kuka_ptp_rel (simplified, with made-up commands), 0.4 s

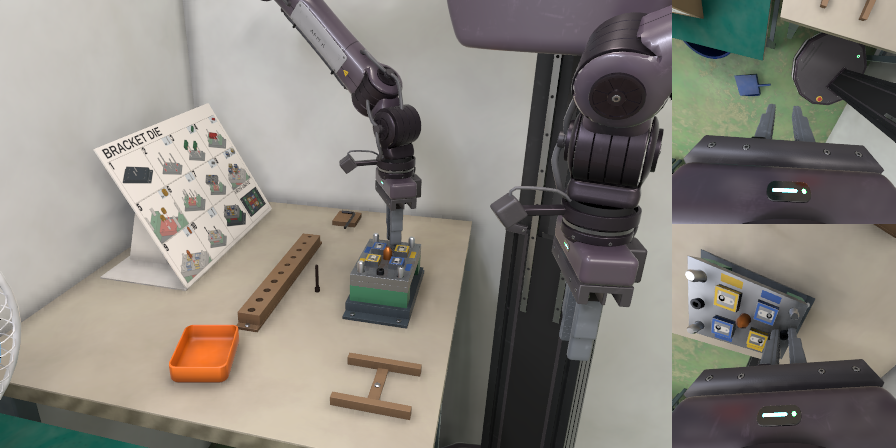R joints -22 78 -80 127 18 -46 116, 20 -262 93, 0 1 -100, -66 -75 0, 12. L joints 86 37 -124 124 -60 -22 111, 299 139 184, 1 0 -100, -86 -50 0, 24. Torso joints 909. Camera 842 251 531, -72 -57 -39, -62 79 -1

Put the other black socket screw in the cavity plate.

R: PTP_REL {A1 -2.90, A2 -0.06, A3 3.22, A4 -0.02, A5 -0.72, A6 0.06, A7 31.95}
R: GRIP(0.0)
L: PTP_REL {A1 0.00, A2 -0.02, A3 0.01, A4 0.02, A5 -0.02, A6 -0.01, A7 0.05}
